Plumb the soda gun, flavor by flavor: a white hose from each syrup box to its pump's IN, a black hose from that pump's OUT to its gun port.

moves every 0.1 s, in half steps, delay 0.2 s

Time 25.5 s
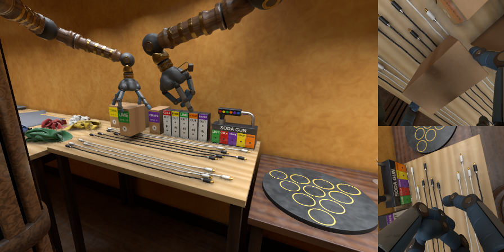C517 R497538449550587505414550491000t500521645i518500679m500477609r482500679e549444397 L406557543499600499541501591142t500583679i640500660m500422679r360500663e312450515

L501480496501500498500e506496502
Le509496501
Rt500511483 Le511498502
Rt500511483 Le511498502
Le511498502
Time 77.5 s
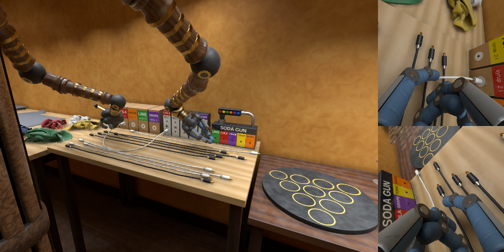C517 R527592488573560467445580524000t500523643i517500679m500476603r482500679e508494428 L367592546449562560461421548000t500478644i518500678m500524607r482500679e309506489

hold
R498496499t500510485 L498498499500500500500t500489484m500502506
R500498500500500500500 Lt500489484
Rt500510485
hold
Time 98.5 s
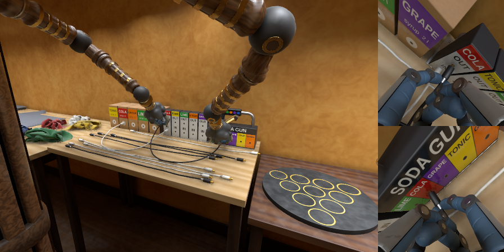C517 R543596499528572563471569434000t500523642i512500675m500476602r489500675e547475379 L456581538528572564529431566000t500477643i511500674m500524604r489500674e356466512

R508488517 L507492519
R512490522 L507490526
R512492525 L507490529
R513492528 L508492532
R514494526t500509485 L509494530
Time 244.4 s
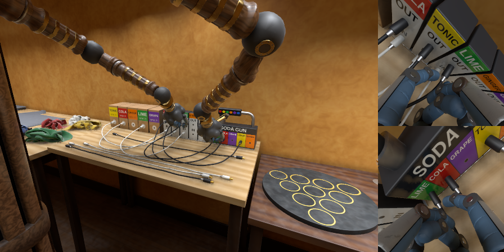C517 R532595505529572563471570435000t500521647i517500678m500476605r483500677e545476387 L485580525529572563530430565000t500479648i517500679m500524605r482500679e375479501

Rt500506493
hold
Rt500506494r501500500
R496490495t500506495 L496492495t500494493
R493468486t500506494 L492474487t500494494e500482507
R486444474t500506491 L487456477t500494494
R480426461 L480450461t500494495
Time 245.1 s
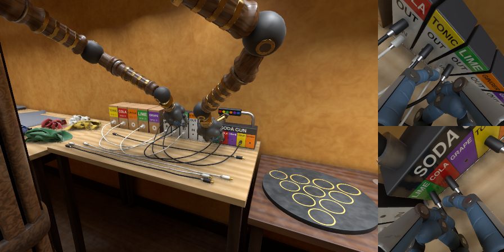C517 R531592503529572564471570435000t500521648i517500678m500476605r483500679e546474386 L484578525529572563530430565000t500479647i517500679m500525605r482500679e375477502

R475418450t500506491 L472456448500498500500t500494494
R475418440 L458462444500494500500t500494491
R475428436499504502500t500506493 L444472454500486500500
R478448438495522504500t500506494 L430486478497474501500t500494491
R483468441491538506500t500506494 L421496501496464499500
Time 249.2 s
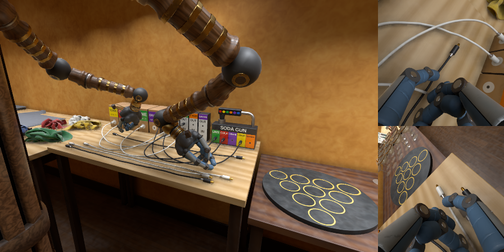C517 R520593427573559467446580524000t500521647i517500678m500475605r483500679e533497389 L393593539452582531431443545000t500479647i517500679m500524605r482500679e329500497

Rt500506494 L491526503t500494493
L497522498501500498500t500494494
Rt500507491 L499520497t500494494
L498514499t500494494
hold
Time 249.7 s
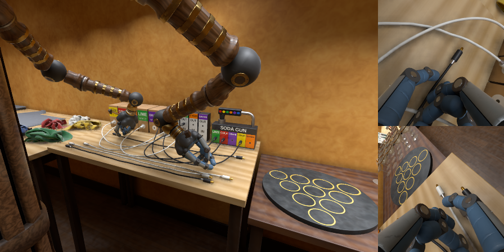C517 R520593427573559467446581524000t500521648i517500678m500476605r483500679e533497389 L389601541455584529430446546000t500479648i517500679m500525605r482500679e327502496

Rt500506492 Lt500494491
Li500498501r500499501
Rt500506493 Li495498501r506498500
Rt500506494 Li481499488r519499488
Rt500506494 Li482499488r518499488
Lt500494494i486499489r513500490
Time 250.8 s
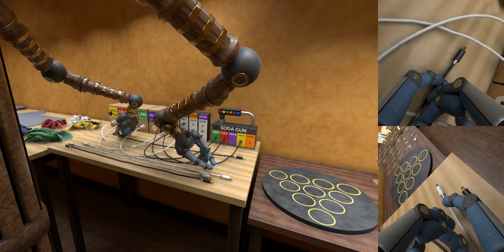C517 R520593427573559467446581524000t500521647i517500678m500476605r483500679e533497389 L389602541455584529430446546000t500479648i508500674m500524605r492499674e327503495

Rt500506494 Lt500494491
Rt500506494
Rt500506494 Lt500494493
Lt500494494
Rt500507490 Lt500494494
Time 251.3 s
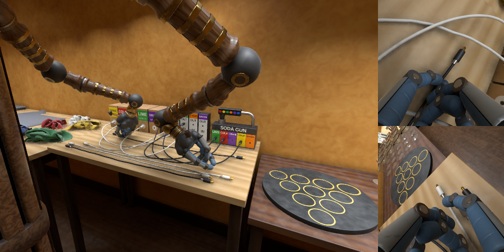C517 R520593427573559467446581524000t500521648i517500678m500476605r483500679e533497389 L389602541455584529430446546000t500479647i508500674m500525605r492499674e327503495

Lt500494494
Rt500506491
L499498497t500494491
Rt500506493
Rt500506494 Lt500494491
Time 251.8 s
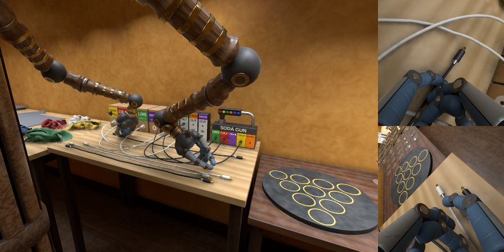C517 R520593427573559467446581524000t500521646i517500678m500475605r483500679e533497389 L389602541455584529430446546000t500479648i508500674m500524605r492499674e327503495

Rt500506494
Rt500506494 Lt500494493
Lt500494494i508500504r492500505
Rt500507491 Lt500494494i509500505r491501505
Lt500494494
Li506500503r493501503
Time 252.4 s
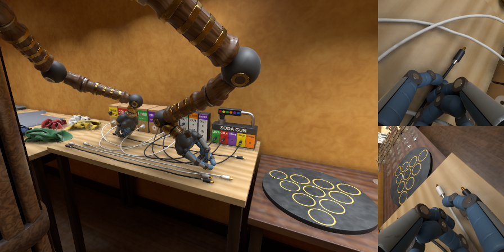C517 R520593427573559467446581524000t500521648i517500678m500476605r483500679e533497389 L389602541455584529430446546000t500479648i511500675m500525605r490499675e327503495

Rt500506492 Lt500494491i507500504r491500504
Li510500504r490499504
Rt500506493 L497502498i511499505r490498504
Rt500506494 Li510498504r492497503
Rt500506494 Li507496503r495495503
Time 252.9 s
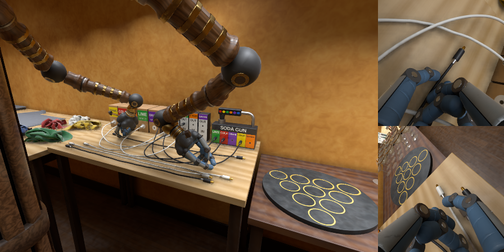C517 R520593427573559467446581524000t500521647i517500678m500475605r483500679e533497389 L389602541455584530430446546000t500479646i518501679m500524605r481501679e327502495

Lt500494494i505494502r498494502
Rt500507490
Lt500494495i497499499r503499499
Rt500506491 Li493499497r505499497
L494506498i491498496r506499496
Rt500506493 L486502507t500494490i490497495r506498496
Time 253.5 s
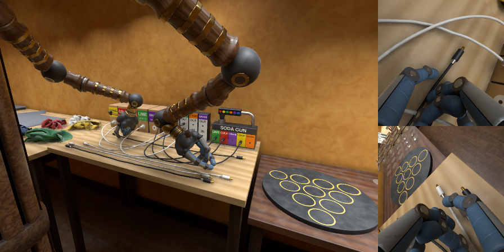C517 R520593427573559467446581524000t500521647i517500678m500476605r483500679e533497389 L389601541455584530430446546000t500479649i520501680m500524605r481501680e327502495

Rt500506494 L478500512i494496497
Rt500506494 L474500514t500494491i500497500r499499501
Rt500506494 L477500513i507500503r496500503
L481502511i515503507r491501506
Rt500507491 L484504506t500494494i520505509r489502506
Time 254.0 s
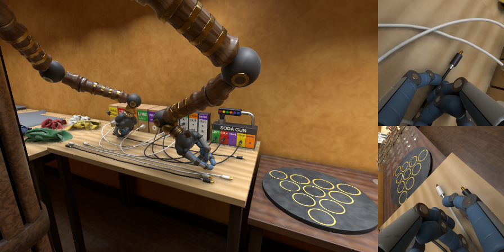C517 R520593427573559467446581524000t500521648i517500678m500476605r483500679e533497389 L385602544455584529430446546000t500479646i510498675m500524605r487499676e324502495

Lt500494494i521505508r487501506
Rt500506491 L494506501t500494495i519502507r486500506
Rt500506492 Li513497505r487497505
Lt500494491i504490502r489493504
Rt500506493 Li491491500r514495495
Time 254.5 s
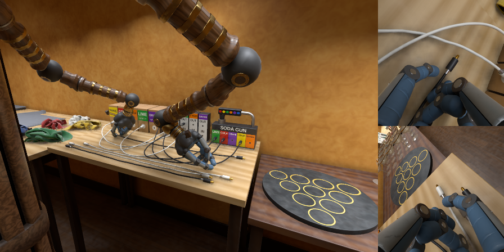C517 R520593427573559467446580524000t500521647i517500678m500476605r483500679e533497389 L383602545455584530430446546000t500479649i526506682m500524605r481503680e323502496

Rt500506494 Li480493490r520496489
Rt500506494
Lt500494493r511499493
Rt500507490 Li491496495
Lt500494494
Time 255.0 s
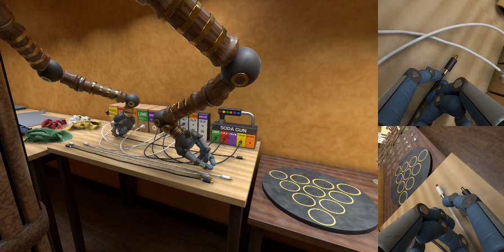C517 R519593427573559467446581524000t500521648i517500678m500476605r483500679e533497389 L383602545454584529430446546000t500479646i514503677m500524605r494499673e323502495

Rt500506491 Lt500494494i489495494
Lt500494494i487495493
Rt500506493 Li486495491
Rt500506494 Lt500494491i485494490
Rt500506494 Lt500494490i484494490
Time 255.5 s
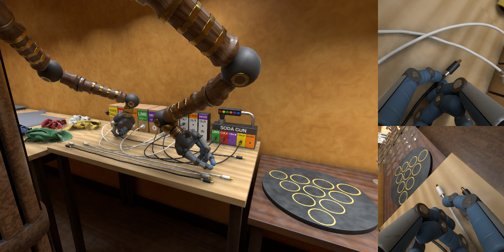C517 R520593427573559467446581524000t500521647i517500678m500475605r483500679e533497389 L382602545454584529430446546000t500479648i513502677m500524605r494498673e323502495

Rt500506494 Lt500494491i484494490
Li483494489
Rt500506491
Lt500494494i483494489r507500495
Rt500506491 Lt500494494r510499494
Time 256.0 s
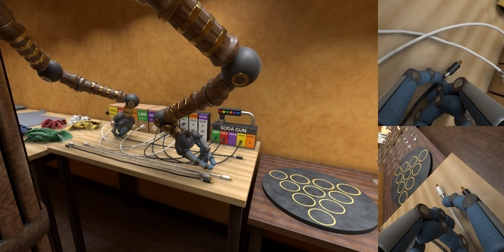C517 R520593427573559467446581524000t500521648i517500678m500476605r483500679e533497389 L382602545454584529430446546000t500479647i512502676m500525605r494498673e323502495

L493502500500494500500t500494495i483494488r512498492
Rt500506493 L483502501500484500500r513498491
Rt500506494 L476502501500478500500t500494491r514499491
Rt500506494 L470504502500478500500e503502499
Rt500506494 L467504502500480500500
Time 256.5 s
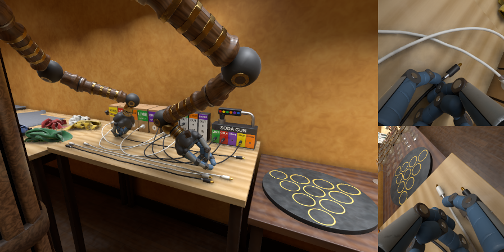C517 R520593427573559467446580524000t500521647i517500678m500475605r483500679e533497389 L380602545452584525426446539000t500479648i511498675m500524605r494494673e323503495

L462504504500482500500
Rt500506491 L460504503500486500500
L457504503500488500500
Rt500506491 L457504503500490500500
L459504504500490500500
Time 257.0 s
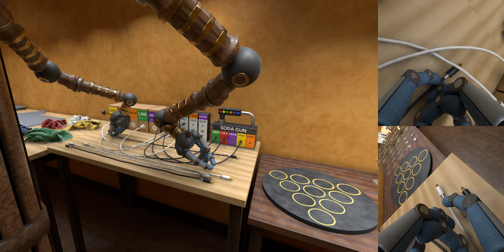C517 R520593427573559467446580524000t500521646i517500678m500476605r483500679e533497389 L371602547449584517420446527000t500479647i512498675m500525605r494494673e319503494

Rt500506493 L459504504500488500500
Rt500506494 L459504504500488500500
Rt500506494 L456504505499490502500
Rt500506494 L456504505501490503500
Rt500506494 L469504504502492501500
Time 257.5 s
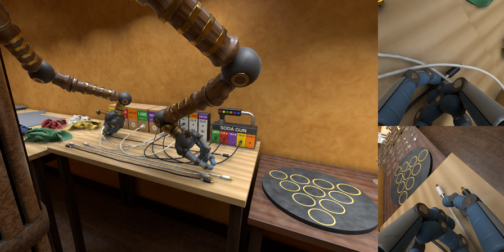C517 R520593427573559467446580524000t500521648i517500678m500475605r483500679e533497389 L361602548448584512418446520000t500479646i511498675m500524605r494494673e313503492

L486504500
Rt500507490
hold
Lt500494494i493499494r502500500
Rt500506492 Lt500494495i509500500r491500501
Rt500506493 L495504497m500501508
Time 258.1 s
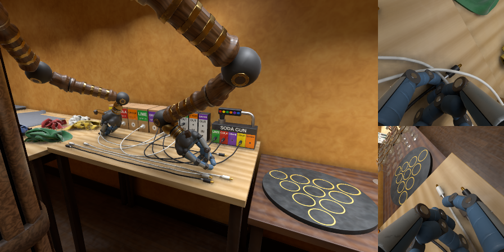C517 R520593427573559467446580524000t500521647i517500678m500476605r483500679e533497389 L357602549447584511418446516000t500479647i512497675m500525605r494493673e311503492

Lt500493491i509500500r491500501
Rt500506494 Li509499500r489500502
Rt500506494 Li510499500r486499505
Lt500494492i510499502r482498508
Rt500506490 Lt500494493i505500503r483497508
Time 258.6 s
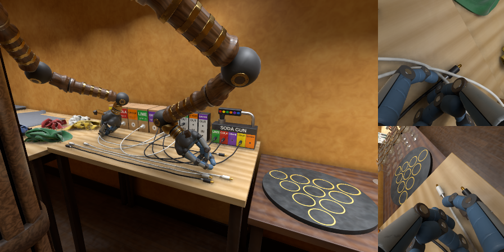C517 R519593427573559467446581524000t500521648i517500678m500476605r483500679e533497389 L357603549447584511418446516000t500479647i521497673m500524605r486494671e311504492

Li498500502r487496507
Rt500506491 Lt500494494i494501501r491494505
Lt500494494i491501500r496493504
Li491501500r501492502
Rt500506494 Lt500493491i492500499r504491501
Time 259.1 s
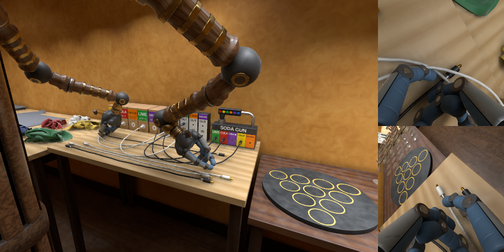C517 R520593427573559467446581524000t500521646i517500678m500475605r483500679e533497389 L357602548447584511418446516000t500479649i521497675m500524605r482494674e311503492

Rt500506494 Lt500493490i499500499r503490501
Rt500506494 L499490494i503500499r501490502
L498468492t500494492r497490503e493486510
Rt500507491 L500450478499502504500t500494493r493495503e486482510
L504444457502506508500i501501503r496508502e486486507
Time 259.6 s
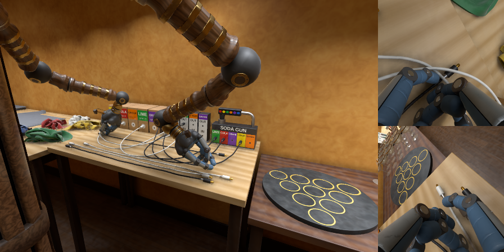C517 R519593427573559467446581524000t500521648i517500678m500476605r483500679e533497389 L357599548447584511418446516000t500479647i517497674m500524605r485485676e309502493

L508446429503512514500t500494494i499502503m500501508r499513501e490484508
Rt500506492 L511450409505514518500t500494494i498502502r502513501e502464525
L513454403506514520500i499501502e521442545
Rt500506493 L513456401505514522500t500494491i500501502r501504501e541432553
Rt500506494 L512464398505516522500t500494490e566434553
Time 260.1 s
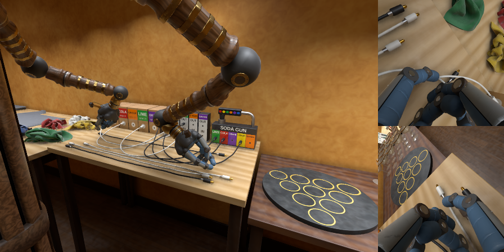C517 R519593427573559467446581524000t500521647i517500678m500475605r483500679e533497389 L359585530439576521427435522000t500479648i517499677m500524605r482498679e306493498

Rt500506494 L511478395505518525500t500494491e591446548
L510504401505516522500e610462536
Rt500507491 L509530413503512517500e616476523
Rt500506490 L506554432502510511500t500494494e608496506
Rt500506491 L504568450503508507500t500494494e579524489
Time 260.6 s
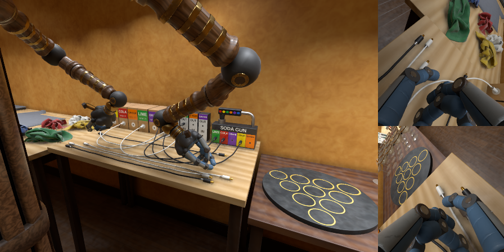C517 R520593427573559467446581524000t500521648i517500678m500476605r483500679e533497389 L362583505431562536444422528000t500479647i518500679m500525605r482500679e329481508

L502552468t500494495
L500522486497500501500
Rt500506494 Lt500494491
Rt500506494 Lm500502507
Rt500506494 L497500501t500494491
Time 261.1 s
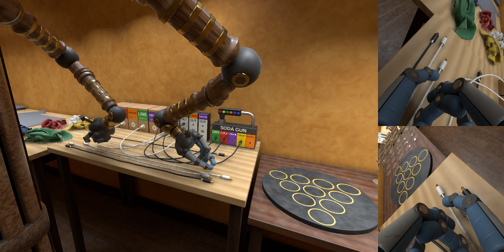C517 R520593427573559467446581524000t500521647i517500678m500475605r483500679e533497389 L362593498430560539448420529000t500479648i518500679m500524605r482500679e340485506

R520506487500502500500 L478506512
R551516474t500507491 L449516526
R562522467 L438522533501498498500t500494494
R556524470 L441526531t500494494
R538524479t500506492 L461526520t500494494m500501508
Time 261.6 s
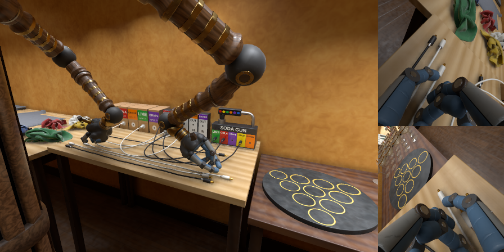C517 R528596423573559466446581525000t500521647i517500678m500476605r483500679e536495384 L354596503430560539448420529000t500479647i518500679m500525605r482500679e333484507

R518522490 L483522508
R504520498t500506493 L496522499t500494491
R498520499t500506494 L498520499
R497514498t500506495 L498514499
Rt500506494 Lt500493492
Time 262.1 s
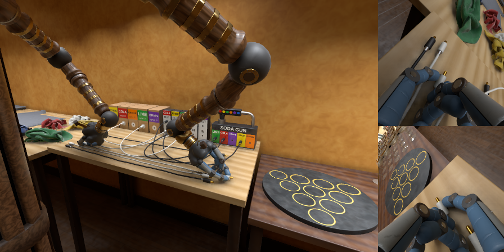C517 R534602420573559466446581525000t500521647i517500678m500475605r483500679e536495382 L349602506430560538447420529000t500480647i518500679m500525605r482500679e330486506

R498510499500500500500t500507491r500501500 L501510498m500501508
Rt500507490 Lt500493493r501500499e516506498
Lt500493494
Rm500499508 Lt500493494
Rt500507493 Lt500493494
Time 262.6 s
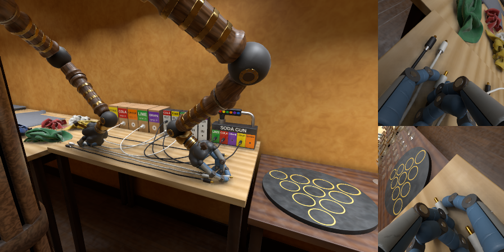C517 R534602420573560466446580526000t500520646i517500678m500475605r483500679e536495382 L349602506430561538447421529000t500480647i518500679m500526605r483500679e331485506

Lt500492491i485500494r515500493
Rt500507494 Lt500492490i487500495r519500488
Rt500507494 Li481500488r514500494
Rt500507494r501500499 Lt500492492i481500488r519500488
Rt500508491
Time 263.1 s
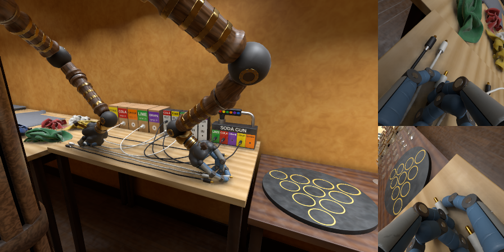C517 R534602420573560467446580526000t500520647i517500678m500475606r482500679e536495382 L349602506431561538446421529000t500480646i515500679m500525606r485500678e331485506

Rr502499499 Lt500493493
Lt500493494
Lt500493495
Rt500507493i500500501 Lt500493494
Rr501500500
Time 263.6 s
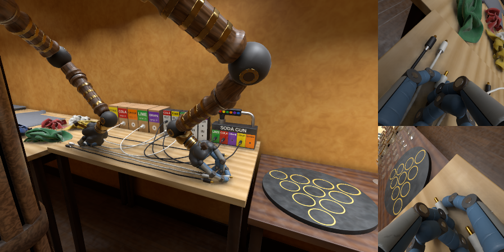C517 R534602420572560467445580526000t500520646i517500678m500475606r483500679e536495382 L349602506431561538446421529000t500481647i514500678m500525606r485500678e331485506

Rt500507494i500500501
Rr501500501
Ri500500499
Rt500508491i484500493r503501500
Rt500508490i481500488r514500494
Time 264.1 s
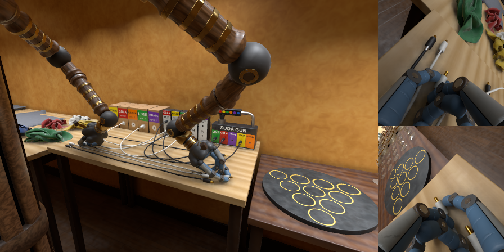C517 R534602420572560467445580526000t500520647i517500680m500475606r483500680e536495382 L349602506431561538446421529000t500480646i514500678m500525606r485500678e330485506

Ri481500488r520500488
Rt500507491i481501488 L499510497502500504500
Rt500507492
Rt500507493r519500489
Rt500507494
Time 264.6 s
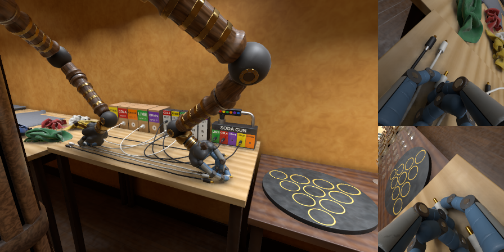C517 R534602420573560467446580526000t500520646i513499677m500475606r484500680e536495382 L349602506430561539447420529000t500481647i514500678m500525606r485500678e331485506

Rt500507495
hold
L501510498
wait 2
R493494500 L502494497
R491478499 L503478495
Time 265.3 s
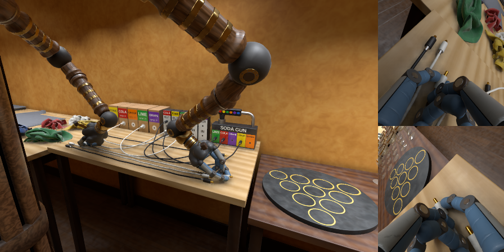C517 R534602420572560467446580526000t500520647i513499677m500475606r484500680e536495382 L349602506430561539447420529000t500480646i514500678m500526605r485500678e331485506

R488460490 L500462486
R484444477500500500500 L493448471500498500500
R478432461504500508500 L483434460497490491500
R475426450507498514500 L477424451493484486500
R472426441504498512500 L469426434493490488500e440460508
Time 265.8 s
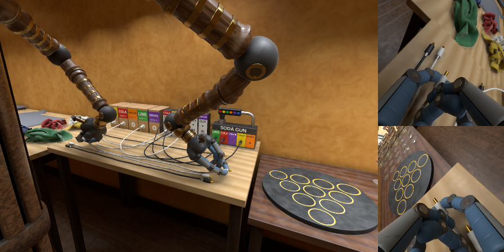C517 R531591416571563468443578526000t500520648i513500677m500476606r484501680e541489376 L348591501431563536444422528000t500479647i514500678m500524606r485500678e325479509

R471426445501496506500 L469428430496498495500e462468506
R486416493501488506500 L495416475498510496500e483446515
R501404546502478508500 L526404529496522495500
R498414575500470507500 L543416559494530494500
R485436586498464506500 L545438563496536495500
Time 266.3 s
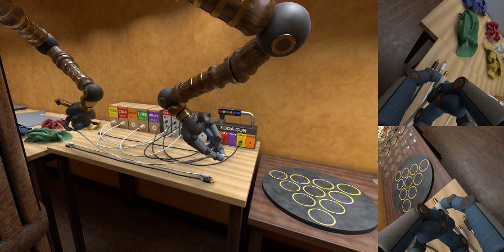C517 R526568412568570478433571523000t500521648i513500677m500476606r483501680e550473367 L346568492438570536439429534000t500479648i514500678m500525605r485500678e314464512

R465460587499456504500 L539462554497542498500
R451478585501450503500 L533478545498548499500
R447490585500448500500 L530488546498548499500
R445496588499448502500 L531494547498548499500
R445496588501448503500 L530496549498550499500
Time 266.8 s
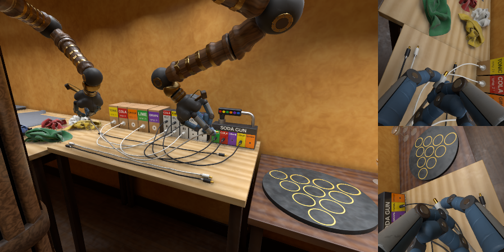C517 R517558437568573506428569492000t500521648i513500677m500476606r483501680e550462386 L358559508458573554456432558000t500479647i514500678m500524606r485500678e318445516

R446496589501448503500e483458570 L530496549499550497500e469470499
R446496589501448503500 L533496548499548497500e437492490
R446496589501448503500 L529500547497548498500e420500483
R450498587499448504500 L526504548497550498500e416502478
R453502586499448504500 L526508548499550497500e417504477
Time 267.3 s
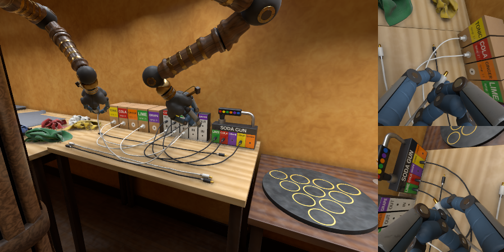C517 R502558462557574536439567459000t500521648i513500677m500476606r483501680e545452404 L368558522486575565487433573000t500479648i514500678m500525605r485500678e309438515

R462512583499448504500e495478516 L526512548501550496500e416508471
R473526581501450506500e506500487 L528518549498548496500e416518471
R486546584509462515500e513526470 L536538562498538496500e425560465
R496570586514474526500 L543564576499526497500e448604466
R511588581516482530500 L541584580501520498500e489600481
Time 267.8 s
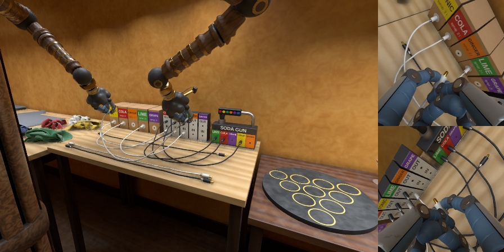C517 R492564487532576557459565437000t500521648i513500677m500476606r483501680e544449408 L378564537515576564518435574000t500479647i514500678m500524606r485500678e289444508

R523600575518486531500 L536596576502518497500e519582493
R529600569516488530500 L535596571499516497500e519584489
R530588563514488526500 L531584566499514497500e527574491
R525560552511492517500 L522558555e536550500
R523534541504498508500 L516532544501502498500e533526505
